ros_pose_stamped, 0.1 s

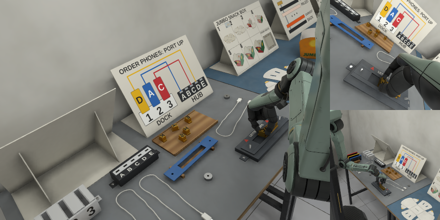R 246 -391 48, -11 3 -99, 94 -32 -11, 7, tips 20 37 149, 22 73 150, 8 54 75, -13 52 67. Base. Camera 115 357 660, 48 -68 -56, -86 -49 -14
pose: {position: {x: 0.2463, y: -0.3912, z: 0.0481}, orientation: {x: -0.812, y: -0.581, z: 0.034, w: 0.043}}
gripper: {position: 0.0073}
thumb: {thumb_x: 0.0197, thumb_y: 0.0375, thumb_z: 0.1486}
index: {index_x: 0.0216, index_y: 0.0735, index_z: 0.1500}
middle: {middle_x: 0.0083, middle_y: 0.0543, middle_z: 0.0754}
ring: {ring_x: -0.0133, ring_y: 0.0518, ring_z: 0.0671}
base: {forward: 0.0000, left: 0.0000, turn_left: 0.000}

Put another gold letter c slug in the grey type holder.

pose: {position: {x: 0.2477, y: -0.3914, z: 0.0478}, orientation: {x: -0.812, y: -0.581, z: 0.034, w: 0.039}}
gripper: {position: 0.0000}
thumb: {thumb_x: 0.0212, thumb_y: 0.0474, thumb_z: 0.1462}
index: {index_x: 0.0229, index_y: 0.0640, index_z: 0.1471}
middle: {middle_x: 0.0083, middle_y: 0.0543, middle_z: 0.0753}
ring: {ring_x: -0.0133, ring_y: 0.0518, ring_z: 0.0672}
base: {forward: -0.0001, left: 0.0000, turn_left: -0.001}
